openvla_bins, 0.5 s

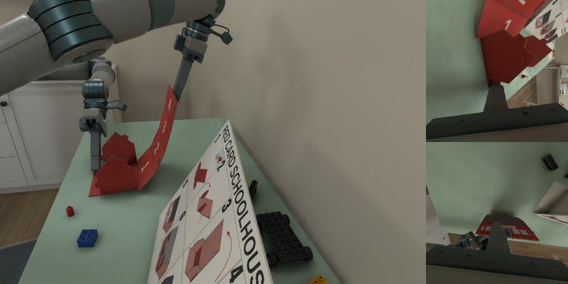R -106 -127 731, -36 86 37, 22 46 -86, 0. L -358 76 792, 13 95 -30, 20 -32 -93, 0. Camera 1317, 5 -89 -46

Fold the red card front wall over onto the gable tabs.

36 137 104 125 121 139 0 128 128 128 128 128 128 0
